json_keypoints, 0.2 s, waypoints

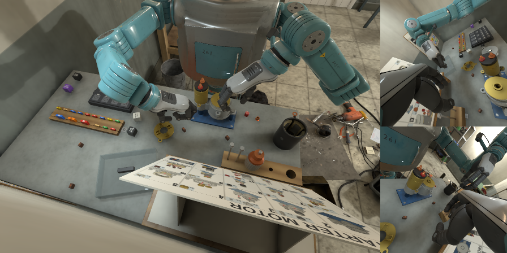R 559 -50 193, 0 1 -100, -40 92 0, 19, tips 17 23 107, 17 70 108, 6 44 74. L 495 106 245, 0 -2 -100, -56 83 -2, 36, tips 15 -22 124, 23 -73 125, 6 -73 124. Base. Camera 847 83 668, -49 -16 -85, -26 97 -4
{"right": {"points": [558.3, -50.9, 312.9, 566.5, -68.0, 192.8, 550.8, -32.3, 193.0], "thumb": [16.7, 23.1, 106.6], "index": [16.8, 70.5, 107.5], "middle": [6.1, 43.6, 74.3]}, "left": {"points": [494.9, 108.1, 364.7, 479.5, 129.2, 244.3, 510.9, 82.9, 245.1], "thumb": [15.4, -22.2, 123.7], "index": [23.4, -73.0, 125.1], "middle": [6.3, -73.3, 124.3]}, "base": [0.0, 0.0, 0.000]}

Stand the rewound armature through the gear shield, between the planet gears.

{"right": {"points": [558.3, -50.8, 313.1, 566.5, -68.0, 193.0, 550.7, -32.2, 193.1], "thumb": [16.7, 23.0, 106.6], "index": [16.5, 70.5, 107.4], "middle": [6.2, 43.6, 74.4]}, "left": {"points": [538.9, 161.1, 352.7, 521.5, 184.5, 232.0, 558.9, 133.2, 233.4], "thumb": [15.4, -18.2, 124.5], "index": [23.7, -76.2, 125.4], "middle": [6.3, -76.3, 125.3]}}
